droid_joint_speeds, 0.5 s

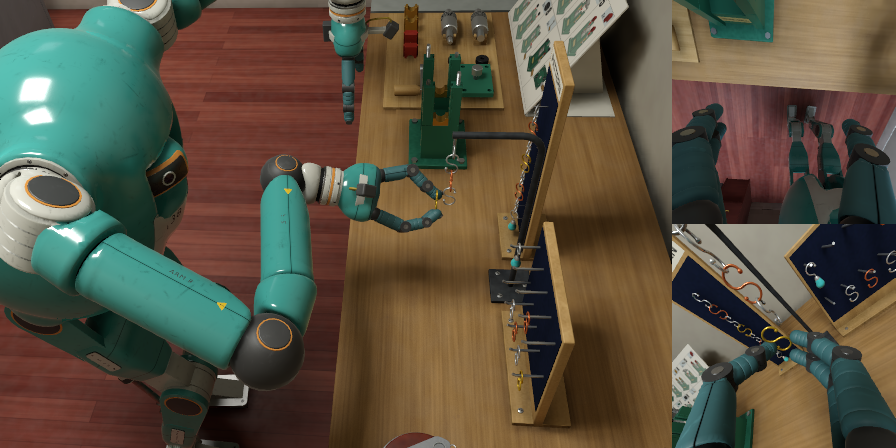R joints 84 42 -71 124 -6 -98 -142, 571 -46 190, 97 2 -25, -15 -77 -62, 13, tips 0 -16 145, 12 15 147, -12 14 147. L joints 103 74 -57 117 -76 100 -21, 434 201 229, 0 0 -100, 0 -100 0, 126, tips 0 75 145, 12 -74 147, -12 -74 147. Torso joints 412. Base. Camera 514 -759 940, -9 66 -74, 100 7 -6

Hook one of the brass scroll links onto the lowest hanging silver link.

[0.02, 0.02, 0.02, -0.09, 0.03, 0.11, 0.00, 0.91, 0.000, 0.000, 0.000, 0.000, 0.000, 0.000, 0.000, 0.000, 0.000, 0.00, 0.00, 0.00, 0.00, 0.00, 0.00, 0.00, 0.00, 0.000, 0.000, 0.000, 0.000, 0.000, 0.000, 0.000, 0.000, 0.000, 0.000, 0.000, 0.000, 0.000]
